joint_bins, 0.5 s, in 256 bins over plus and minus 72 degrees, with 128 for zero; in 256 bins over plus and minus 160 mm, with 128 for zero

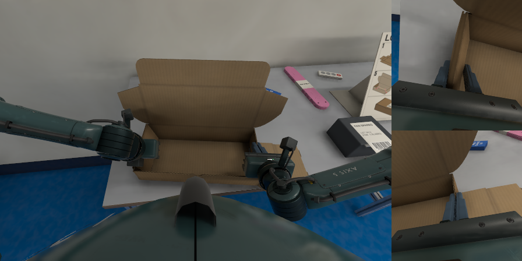R joints 73 47 -125 134 -16 -90 116, 411 -183 59, 90 -3 -44, -4 -100 -1, 2. L joints 92 42 -123 127 40 -64 99, 411 148 29, 46 -5 -88, -5 -100 3, 30. Torso joints 376. Base. Head 0 50. Camera 102 -1 500, 65 0 -76, 0 -100 0

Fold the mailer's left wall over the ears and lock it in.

128 128 128 128 127 128 127 0 131 130 132 134 130 126 128 46 128 128 128 128 128 128
